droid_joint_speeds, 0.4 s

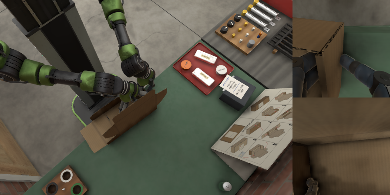R joints -39 -10 96 19 -43 118, 421 30 83, 40 -5 -91, -12 -99 0, 126, tips 0 -85 140, 12 84 141, -12 84 141. L joints -25 -15 94 -30 -79 -65, 367 126 22, 14 -23 -96, 17 96 -21, 1, tips 0 5 142, 12 -13 144, -12 -13 145. Torso joints 836. Base. Camera 702 -137 989, -30 24 -92, 69 72 -4

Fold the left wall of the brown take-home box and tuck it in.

[0.03, 0.00, -0.09, 0.06, 0.07, -0.09, 0.00, 0.000, 0.000, 0.000, 0.000, 0.000, 0.000, 0.000, 0.000, 0.000, 0.00, 0.00, 0.00, 0.00, 0.00, 0.00, 1.00, 0.000, 0.000, 0.000, 0.000, 0.000, 0.000, 0.000, 0.000, 0.000, 0.000, 0.000, 0.000, 0.000]
